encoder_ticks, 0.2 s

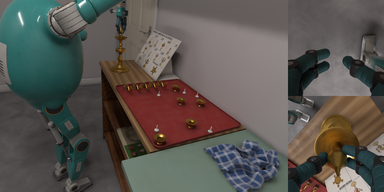R joints 122 32 -95 74 122 -82 36, 473 22 1095, 0 2 -100, 89 45 1, 22, tips 0 -19 145, 12 18 146, -12 20 146. L joints 24 44 -97 70 -158 27 -8, 130 330 427, 1 0 -100, 0 -100 0, 20, tips 0 19 146, 12 -18 147, -12 -18 147. Torso joints 487. Base. Camera -338 -1010 1314, 64 60 -48, 71 -70 8
3436,2410,964,2894,3436,1119,2453,22,0,-19,145,12,18,146,-12,20,146,2316,2543,939,2847,254,2355,1962,20,0,19,146,12,-18,147,-12,-18,147,487,0,0,2048

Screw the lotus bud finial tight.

3461,2408,924,2893,3467,1139,2744,7,0,2,135,12,3,140,-12,1,139,2316,2544,940,2849,253,2356,1962,20,0,19,145,12,-18,147,-12,-18,147,487,0,0,2048
